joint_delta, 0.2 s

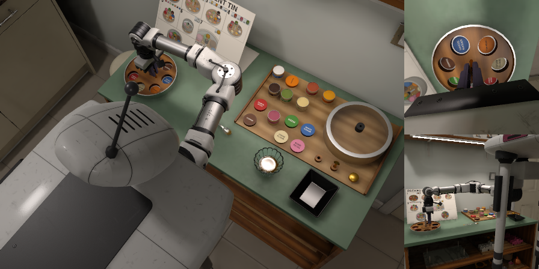R joints -6 90 -93 88 -90 87 4, 601 434 58, 0 0 -100, -100 -1 0, 7. Torso joints 641. Base. Camera 45 -337 1312, 31 32 -89, 58 -81 -9

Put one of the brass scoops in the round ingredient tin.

R501498498497497497497493 B500500500
